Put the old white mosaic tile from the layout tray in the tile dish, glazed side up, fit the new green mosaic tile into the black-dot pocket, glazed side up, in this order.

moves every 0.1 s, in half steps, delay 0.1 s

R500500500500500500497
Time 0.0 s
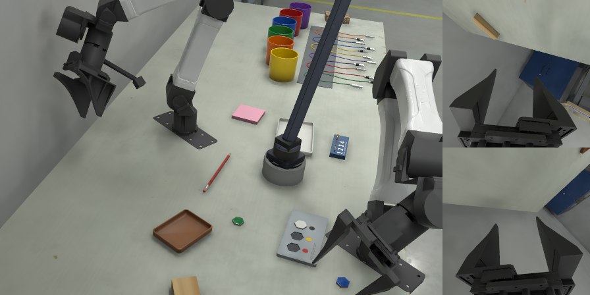C533 R434654519478565427561451438075 L550655395422554468558541429075

R501496486503492500500
R504492463505478503494
R503488443509466505500
R504488432511460507496
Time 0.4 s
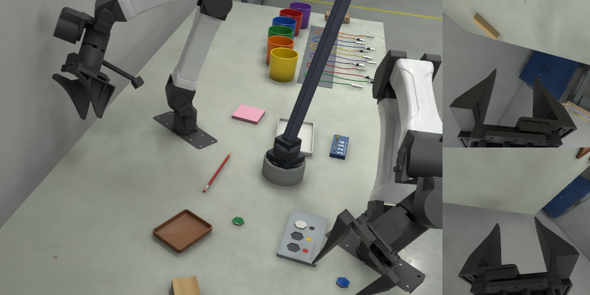C533 R435654515484566427567453442069 L550655395422554468558541429075

R510492427512458508500
R519496425512458508497
R526498424512458508500
R531498421509458508497
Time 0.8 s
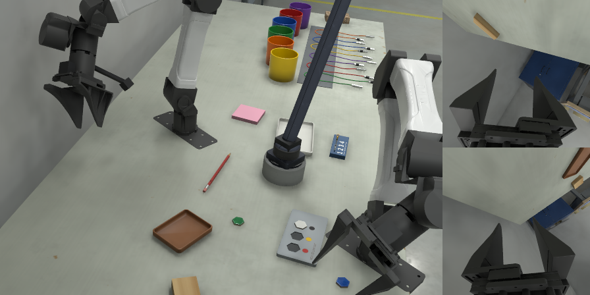C533 R438653502499570429582459459062 L550655395422554468558541429075

R538500420509458508500
R548502420510458510497
R553502423509458511500
R557504425509458511497
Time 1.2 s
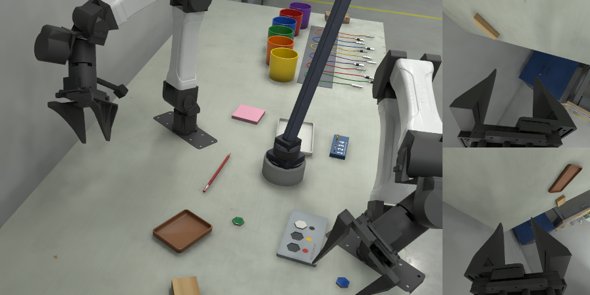C533 R445653487514574434592465480056 L550655395422554468558541429075

R561504427509458511500
R569506426509458511497
R575508428507458512500
R580512430504458512496
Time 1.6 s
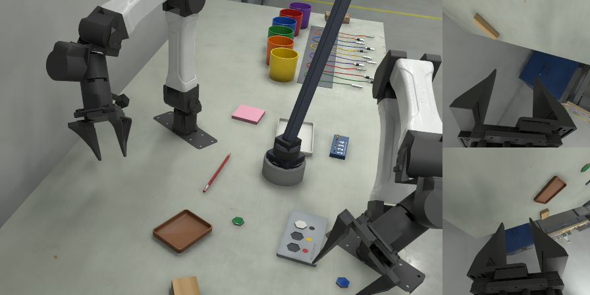C533 R457653473525578442596472504050 L550655395422554468558541429075

R584512439504458512500
R591512441504458512497
R598512446503458513500
R603514449503458513497
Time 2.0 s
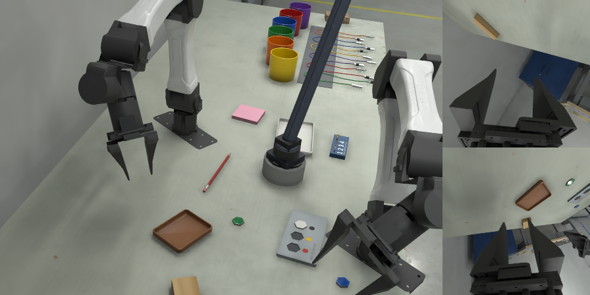C533 R474655461534581452593478529043 L550655395422554468558541429075

R608516455503456513500
R614518459503456513497
R614520466500458513500
R617520469497460513500
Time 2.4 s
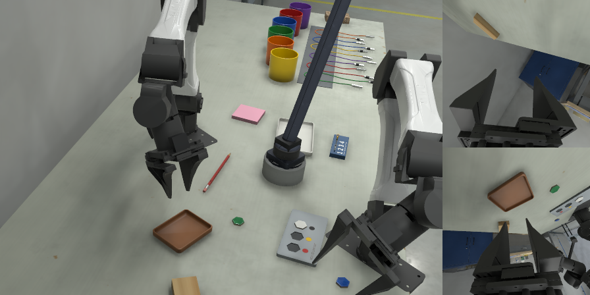C533 R494658453539584462584485553037 L550655395422554468558541429075

R619520475497460513500
R620522479497460513500
R622522488496462511500
R624524500496462511500
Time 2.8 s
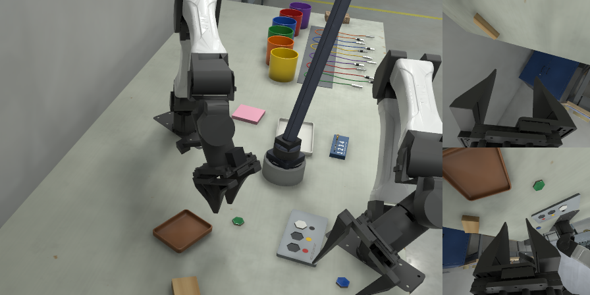C533 R516661449542586471569491572037 L550655395422554468558541429075

R621524509496462511500
R617526513496462511500
R609524517496466511500
R599522520495470509500
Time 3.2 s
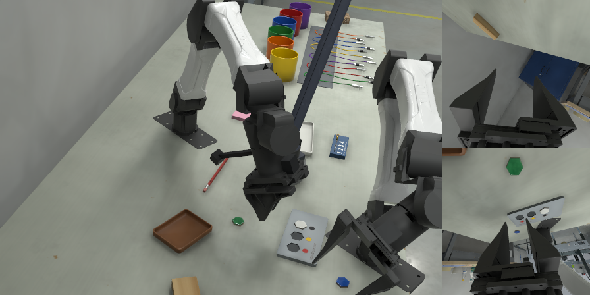C533 R538665451543588479551496586037 L550655395422554468558541429075

R582518521496474508500
R565518519497478505500
R550514514498484504500
R536512509498488504500
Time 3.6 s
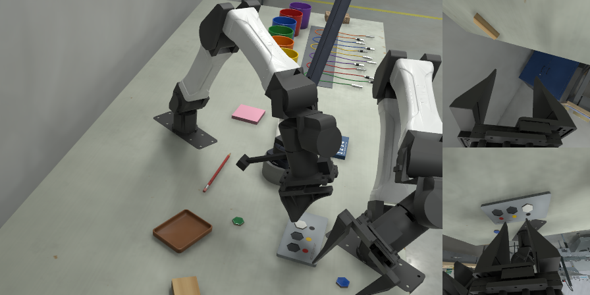C533 R553668455542589483537500593037 L550655395422554468558541429075

R525508503
hold
hold
hold
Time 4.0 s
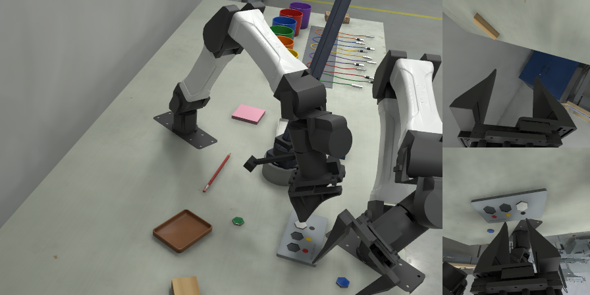C533 R556669456542589484534501594037 L550655395422554468558541429075

R501510504502500496500
R499514511502504490500
R499524521505504488500
R498524523507504489500
R497526513504504492500
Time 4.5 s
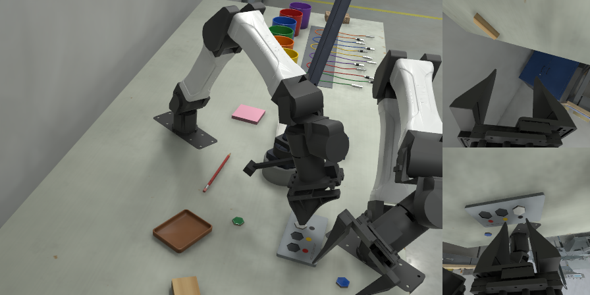C533 R556673458545588486535497594037 L550655395422554468558541429075

R498526504502502496500
R499520498500502497500
R498518501
hold
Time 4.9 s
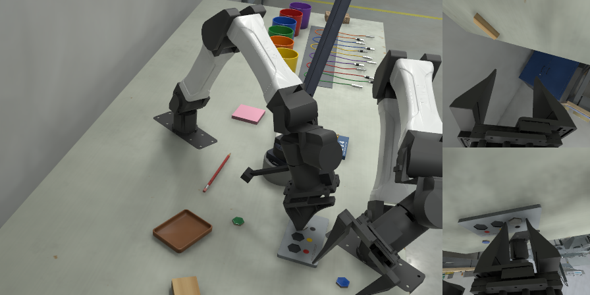C533 R556677459547587487536495593037 L550655395422554468558541429075

hold
hold
R495518507504500499480
hold
hold
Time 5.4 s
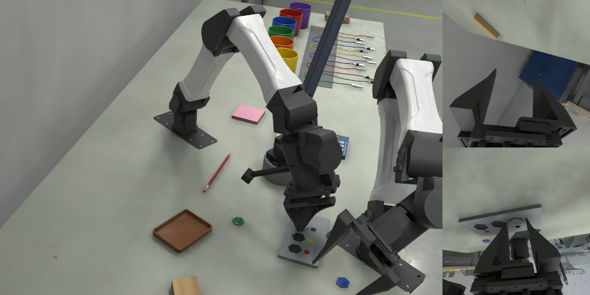C533 R557677459548587486536495593030 L550655395422554468558541429075

R492518509504502502492
R495504504
R499480496500502500500
R494456489497504500500
R487438487496512501500
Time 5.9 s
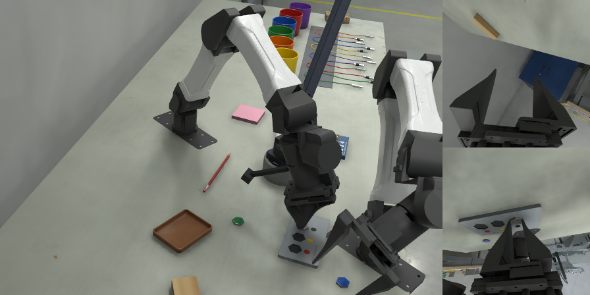C533 R557676459548586487536494593022 L550655395422554468558541429075

R460436489496522501500
R427446490496534498500
R399464487496540498500
R386484490499544498500
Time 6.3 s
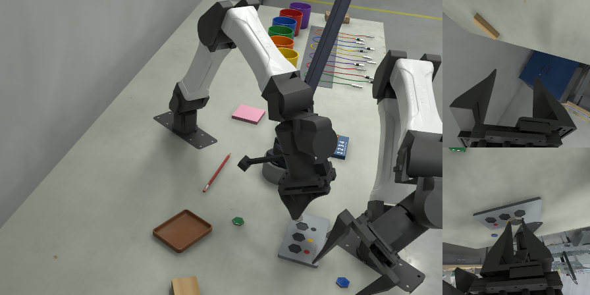C533 R550669458546587481546495589022 L550655395422554468558541429075

R387496491500544500500
R386500493500544500500
R383500490500544500500
R382496485500546500500
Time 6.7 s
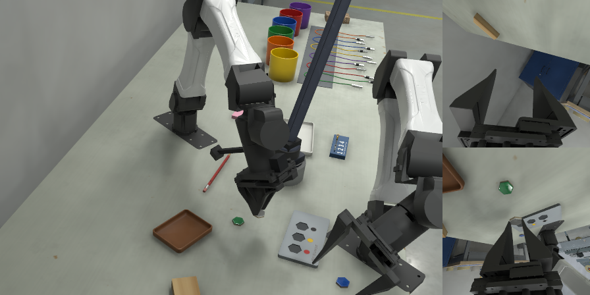C533 R530668456539587470568494573022 L550655395422554468558541429075

R384494484497544500500
R386494484497542500500
R393500489500540500500
R408512492503536500500
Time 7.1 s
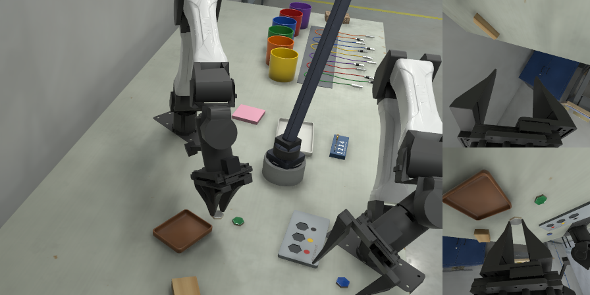C533 R508669453530587462585494552022 L550655395422554468558541429075

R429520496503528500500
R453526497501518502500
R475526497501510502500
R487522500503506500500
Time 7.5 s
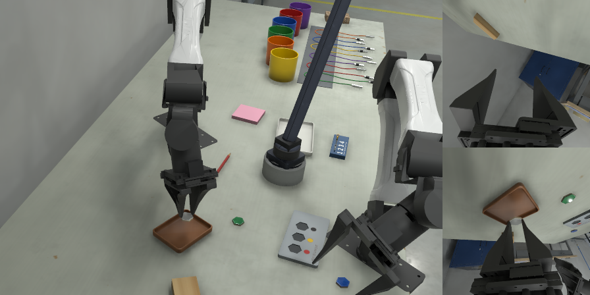C533 R495671452523588458593493537022 L550655395422554468558541429075

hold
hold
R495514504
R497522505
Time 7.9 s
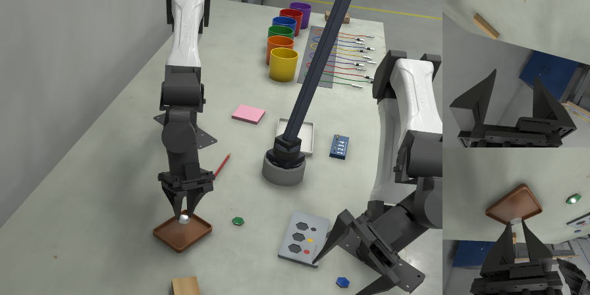C533 R494672452522588457593494535022 L550655395422554468558541429075

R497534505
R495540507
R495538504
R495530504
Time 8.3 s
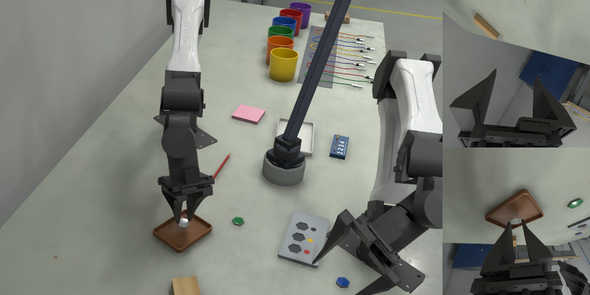C533 R494675452522588458593493535022 L550655395422554468558541429075

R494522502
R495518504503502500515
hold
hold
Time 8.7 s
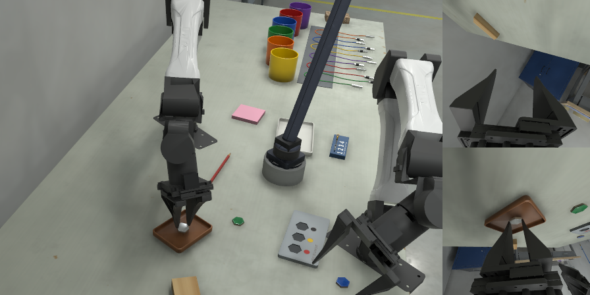C533 R494678452522588458593493535031 L550655395422554468558541429075

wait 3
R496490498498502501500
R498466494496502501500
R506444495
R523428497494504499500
